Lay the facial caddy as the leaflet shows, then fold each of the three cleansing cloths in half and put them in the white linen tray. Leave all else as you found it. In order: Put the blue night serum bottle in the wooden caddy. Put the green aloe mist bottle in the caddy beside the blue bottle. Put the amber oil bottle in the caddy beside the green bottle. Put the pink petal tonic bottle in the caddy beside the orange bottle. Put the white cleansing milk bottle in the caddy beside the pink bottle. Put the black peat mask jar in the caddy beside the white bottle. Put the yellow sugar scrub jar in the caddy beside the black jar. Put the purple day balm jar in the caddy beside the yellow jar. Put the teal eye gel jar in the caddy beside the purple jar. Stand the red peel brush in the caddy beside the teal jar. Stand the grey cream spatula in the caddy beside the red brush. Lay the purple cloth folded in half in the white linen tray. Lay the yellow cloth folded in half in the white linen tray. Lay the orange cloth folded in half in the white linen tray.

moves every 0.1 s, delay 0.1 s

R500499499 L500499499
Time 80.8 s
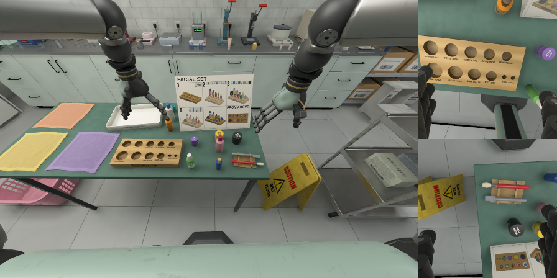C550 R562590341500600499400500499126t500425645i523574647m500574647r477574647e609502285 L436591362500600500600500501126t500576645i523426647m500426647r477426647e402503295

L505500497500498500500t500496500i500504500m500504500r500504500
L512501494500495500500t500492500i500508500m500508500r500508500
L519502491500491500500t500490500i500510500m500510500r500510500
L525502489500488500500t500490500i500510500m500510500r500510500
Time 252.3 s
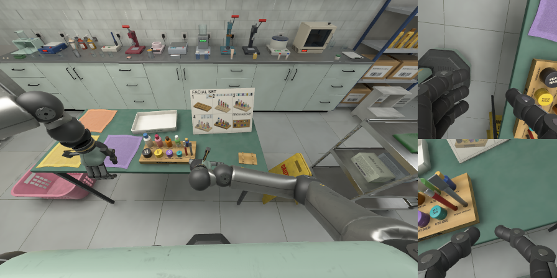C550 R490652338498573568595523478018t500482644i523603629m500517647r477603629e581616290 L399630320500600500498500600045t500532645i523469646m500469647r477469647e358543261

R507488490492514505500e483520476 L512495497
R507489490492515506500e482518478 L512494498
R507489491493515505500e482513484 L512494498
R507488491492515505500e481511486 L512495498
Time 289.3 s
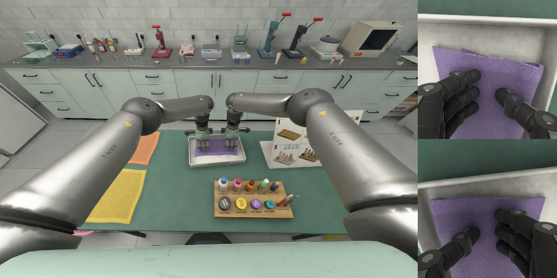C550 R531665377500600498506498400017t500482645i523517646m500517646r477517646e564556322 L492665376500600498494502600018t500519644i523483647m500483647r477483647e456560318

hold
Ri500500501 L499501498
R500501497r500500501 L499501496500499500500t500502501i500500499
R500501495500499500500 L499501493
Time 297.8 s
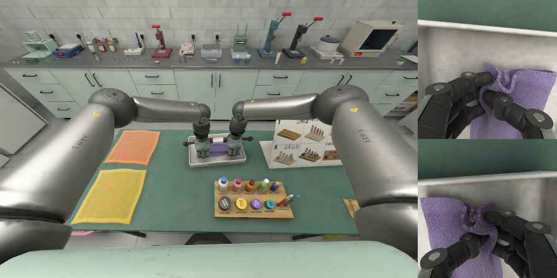C550 R532666364499600505510505401004t500493641i523505643m500515646r477508644e580553319 L492665360500600506490494599001t500504640i523497643m500485647r477493645e439555320

R500491501i500492496 L499491500m500520492
R500490501t500521487m500481493r500489495 L498490501
R500489501 L498490502500500500500r500511495
R500489501 L498490502
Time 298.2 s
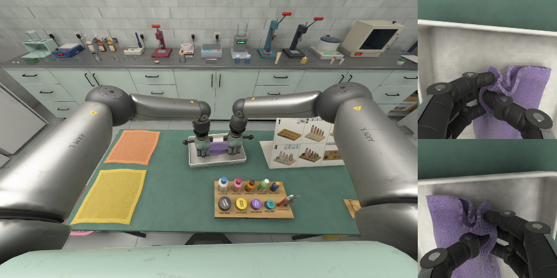C550 R532663364499600505510505401004t500493641i523504643m500515646r477507644e580551318 L492662360500600505490494599001t500503640i523499642m500485647r477493645e438553320

R500490502 L498490502
R500491502 L498490502
R500490502 L499490502
R500489502 L499490502
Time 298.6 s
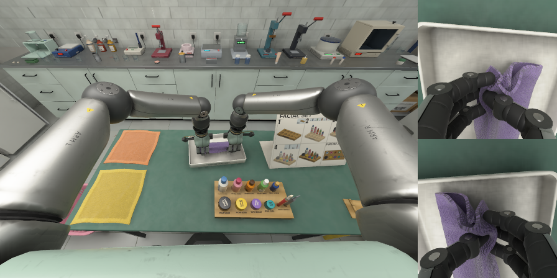C550 R532659365499600505510505401004t500493641i523504643m500515646r477507644e580549318 L492658362500600505490495599001t500503640i523500642m500485647r477493645e438551320

R500490503 L498490503
R500490503 L498490503
R499490503 L498490503
R500490503 L498490503
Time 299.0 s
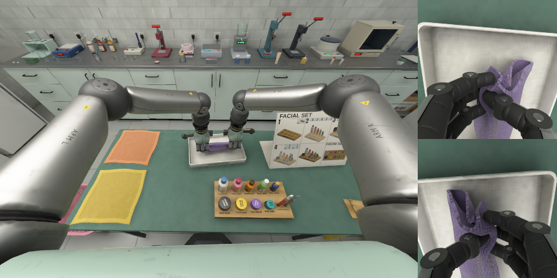C550 R532655367499600505510505401004t500493641i523504643m500515646r477507644e580546318 L492654363500600505490495599001t500503640i523500642m500485647r477493645e438548320

hold
R500497500
L499499499
hold
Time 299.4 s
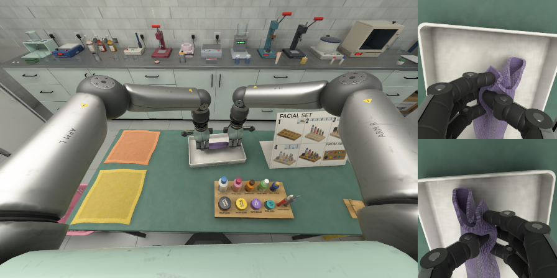C550 R532652368499600505510505401004t500493641i523504643m500515646r477507644e580545318 L491652364500600505490495599001t500503640i523500642m500485647r477493645e438547320

hold
R501502499 L499502499
R501505499 L499505498
R501507498 L499507498
R500506498e496504501 L498507498
